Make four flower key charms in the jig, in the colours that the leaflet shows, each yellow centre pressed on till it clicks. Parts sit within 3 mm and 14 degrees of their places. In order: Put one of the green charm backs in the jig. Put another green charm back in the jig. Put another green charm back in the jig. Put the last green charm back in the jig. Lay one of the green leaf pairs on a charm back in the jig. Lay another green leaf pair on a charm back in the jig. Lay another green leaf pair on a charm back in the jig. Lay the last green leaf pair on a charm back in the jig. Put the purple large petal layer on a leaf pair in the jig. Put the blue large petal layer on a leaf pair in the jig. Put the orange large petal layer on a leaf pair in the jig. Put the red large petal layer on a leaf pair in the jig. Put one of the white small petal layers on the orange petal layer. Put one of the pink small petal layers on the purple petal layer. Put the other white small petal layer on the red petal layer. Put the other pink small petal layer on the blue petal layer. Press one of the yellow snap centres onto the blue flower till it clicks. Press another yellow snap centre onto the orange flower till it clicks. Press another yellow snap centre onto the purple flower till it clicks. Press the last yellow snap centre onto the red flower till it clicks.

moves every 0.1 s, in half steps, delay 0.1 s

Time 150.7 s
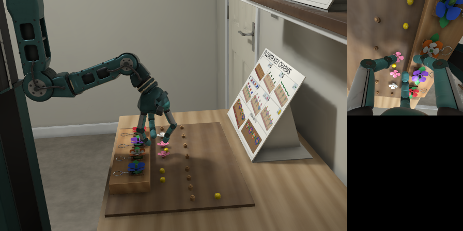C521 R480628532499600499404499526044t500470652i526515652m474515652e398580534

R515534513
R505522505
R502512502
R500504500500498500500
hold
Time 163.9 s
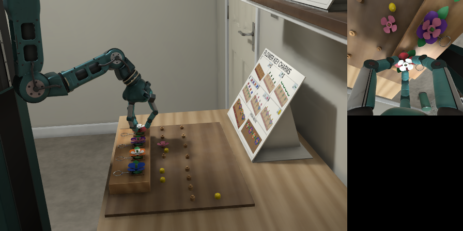C521 R463630565498600500400498491035t500475652i523513652m478513653e392579529

hold
Rt500501500i499499500m501499499
Rt500501500i499500500m501500500
Rt500499500i501501500m499501500
Rt500498500i502501500m498501500
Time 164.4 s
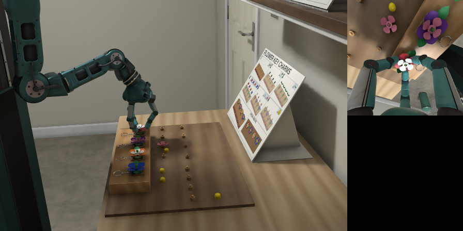C521 R463630565498600500400498491035t500474653i523513652m477513652e392579529

Rt500497500i503502500m497501500
Rt500497500i503502500m497502500
Ri503502500m497502500
Ri503502500m497502500
R502498500t500499500i501501500
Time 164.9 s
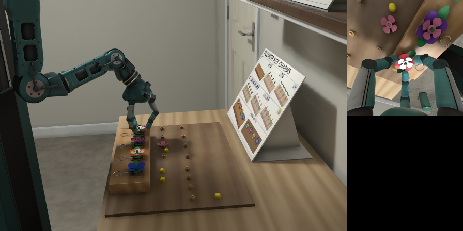C521 R463630565498600500400498491043t500471653i526515652m474515653e392579529

R502496500i499500500m499500500
R502490500m501500500
R505484497
R520480489
R538480477500502500500
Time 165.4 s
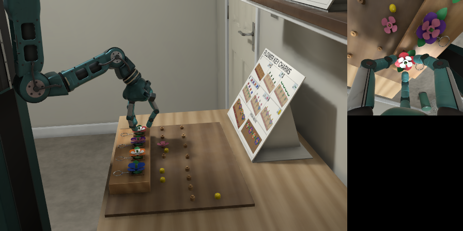C521 R464627565498600500400498491044t500470653i526515652m473515652e393580530

R556490467500504498500
R567508460500504498500
R565524461499504496500
R554534467499504496500
R538536477
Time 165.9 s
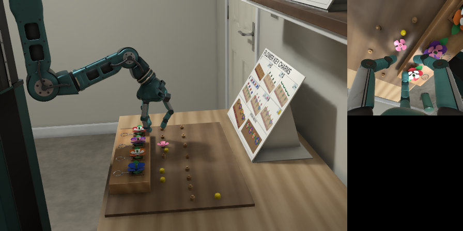C521 R479629556499600500400499495044t500470653i526515652m474515652e400580534

R522534487
R511526493
R503516497
R500508500
hold
